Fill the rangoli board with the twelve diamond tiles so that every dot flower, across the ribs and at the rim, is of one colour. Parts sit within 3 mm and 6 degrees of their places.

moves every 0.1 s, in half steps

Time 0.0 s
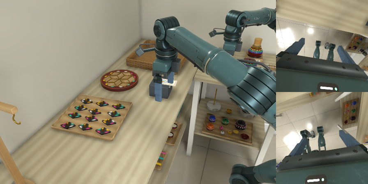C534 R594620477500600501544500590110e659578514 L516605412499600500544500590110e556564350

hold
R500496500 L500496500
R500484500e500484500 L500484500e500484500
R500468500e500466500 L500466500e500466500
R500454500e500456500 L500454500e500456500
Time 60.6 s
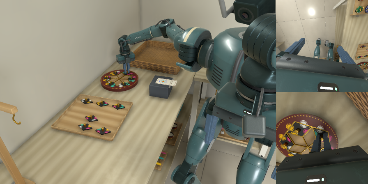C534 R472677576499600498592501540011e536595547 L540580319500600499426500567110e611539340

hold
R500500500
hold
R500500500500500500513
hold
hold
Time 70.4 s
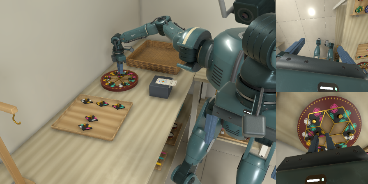C534 R463670565499600499543499410025e531591546 L540580320499600499426500567110e611540340

R501472403500500500500e528470504
R502484389
R503492385500500500500
R502498383
R502502381e487492497
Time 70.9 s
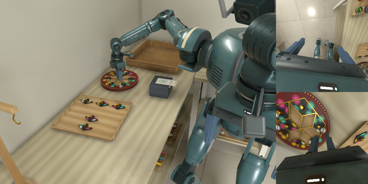C534 R464667534499600499543500410025e534583546 L540580319500600499426500567110e611540340

R504502380e481498496
R502502383e472500494
R502504383e461502490
R502504383498500500500e452506486
R503506395e449508483
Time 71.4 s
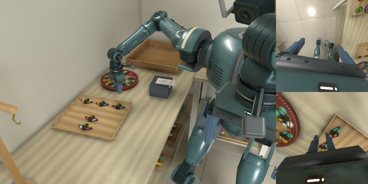C534 R466667502499600499543499410025e525584544 L540580319500600499426500567110e611540339

R502512409e449510481
R502518436500500500500e457512483
R500520471
R499518496
R500510502
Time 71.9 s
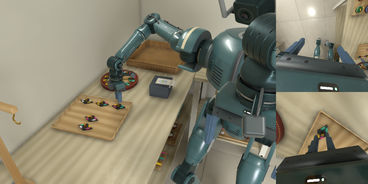C534 R466672492499600499543499410025e516585540 L540580320500600499426500567110e611540340

hold
hold
R498510498
R496524499
R496530499
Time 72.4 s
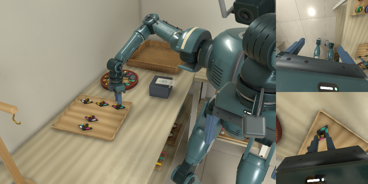C534 R466675491499600499543499410025e515586540 L540580319500600499426500567110e611540340

R498530498
R500522500
R500512500
R500506500
hold
